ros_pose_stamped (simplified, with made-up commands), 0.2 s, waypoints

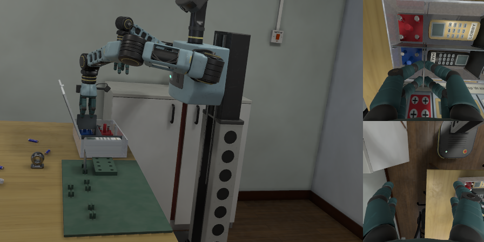R 272 -420 272, 0 0 -100, 0 100 0, 112, tips 19 -66 131, 19 66 131, -19 66 131, -19 -66 131. L 454 -113 113, 0 -1 -100, -6 100 -1, 0, tips 18 8 130, 19 -5 131, -19 -6 131, -19 7 131. Base. Camera 623 1634 525, -31 -92 -23, -95 29 10
right_pose: {position: {x: 0.2724, y: -0.4200, z: 0.2716}, orientation: {x: 0.000, y: -1.000, z: 0.000, w: 0.001}}
right_gripper: {position: 0.1117}
right_thumb: {thumb_x: 0.0186, thumb_y: -0.0659, thumb_z: 0.1311}
right_index: {index_x: 0.0186, index_y: 0.0657, index_z: 0.1312}
right_middle: {middle_x: -0.0186, middle_y: 0.0657, middle_z: 0.1312}
right_ring: {ring_x: -0.0186, ring_y: -0.0657, ring_z: 0.1312}
left_pose: {position: {x: 0.4543, y: -0.1126, z: 0.1129}, orientation: {x: -0.032, y: 0.999, z: -0.007, w: 0.002}}
left_gripper: {position: 0.0000}
left_thumb: {thumb_x: 0.0185, thumb_y: 0.0078, thumb_z: 0.1297}
left_index: {index_x: 0.0186, index_y: -0.0053, index_z: 0.1306}
left_middle: {middle_x: -0.0186, middle_y: -0.0063, middle_z: 0.1306}
left_ring: {ring_x: -0.0186, ring_y: 0.0067, ring_z: 0.1305}
base: {forward: 0.0000, left: 0.0000, turn_left: 0.000}

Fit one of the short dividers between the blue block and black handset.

right_pose: {position: {x: 0.2724, y: -0.4198, z: 0.2717}, orientation: {x: 0.000, y: -1.000, z: 0.000, w: 0.001}}
right_thumb: {thumb_x: 0.0186, thumb_y: -0.0658, thumb_z: 0.1312}
left_pose: {position: {x: 0.4543, y: -0.1126, z: 0.1029}, orientation: {x: -0.028, y: 1.000, z: -0.006, w: -0.002}}
left_gripper: {position: 0.0004}
left_thumb: {thumb_x: 0.0185, thumb_y: -0.0062, thumb_z: 0.1227}
left_index: {index_x: 0.0186, index_y: 0.0177, index_z: 0.1162}
left_middle: {middle_x: -0.0186, middle_y: 0.0176, middle_z: 0.1157}
left_ring: {ring_x: -0.0186, ring_y: -0.0158, ring_z: 0.1171}
base: {forward: -0.0001, left: -0.0004, turn_left: 0.000}
